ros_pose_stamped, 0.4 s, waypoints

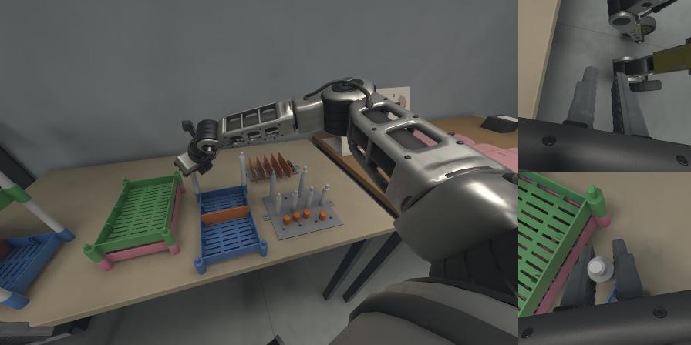R 615 -75 135, 59 27 -76, 42 -91 0, 17. L 298 190 156, -15 -55 -82, -96 27 0, 16. Base. Head -30 37. Camera 115 -44 470, 69 -40 -61, -50 -86 0
right_pose: {position: {x: 0.6147, y: -0.0753, z: 0.1350}, orientation: {x: -0.916, y: -0.202, z: -0.338, w: 0.074}}
right_gripper: {position: 0.0168}
left_pose: {position: {x: 0.2979, y: 0.1899, z: 0.1557}, orientation: {x: 0.577, y: -0.759, z: 0.183, w: 0.238}}
left_gripper: {position: 0.0157}
base: {forward: 0.0000, left: 0.0000, turn_left: 0.000}
head: {pan: -0.527, tilt: 0.650}

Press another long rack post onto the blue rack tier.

right_pose: {position: {x: 0.6134, y: -0.0756, z: 0.1322}, orientation: {x: -0.918, y: -0.202, z: -0.333, w: 0.072}}
right_gripper: {position: 0.0318}
left_pose: {position: {x: 0.2980, y: 0.1900, z: 0.1554}, orientation: {x: 0.581, y: -0.757, z: 0.184, w: 0.237}}
base: {forward: 0.0000, left: -0.0001, turn_left: 0.000}
head: {pan: -0.518, tilt: 0.649}
